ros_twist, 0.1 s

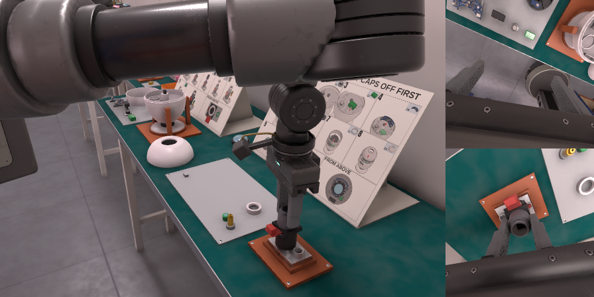R 474 -356 912, 0 0 -100, 40 92 0, 34. L 529 481 1053, 0 0 -100, 0 -100 0, 110. Camera 47 -710 1315, 56 70 -45, 78 -63 -2

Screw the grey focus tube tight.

right_twist: {linear: {x: 0.000, y: 0.000, z: 0.000}, angular: {x: 0.00, y: 0.00, z: -1.93}}
right_gripper: {position: 0.000}
left_twist: {linear: {x: 0.000, y: 0.000, z: 0.000}, angular: {x: 0.00, y: 0.00, z: 0.00}}
left_gripper: {position: 0.110}
